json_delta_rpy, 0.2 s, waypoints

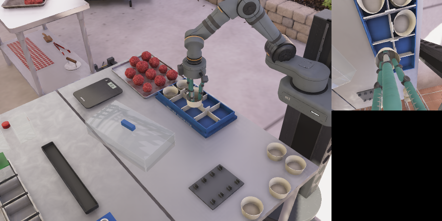R 406 -337 114, -1 1 -100, -87 -49 0, 37. Base. Camera 1218 541 1092, -44 -60 -66, -78 62 -5

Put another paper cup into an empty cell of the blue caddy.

{"arm": {"position": {"x": 2.0, "y": -49.2, "z": 1.0}, "rotation": {"roll": -0.5, "pitch": -0.1, "yaw": 0.0}}}
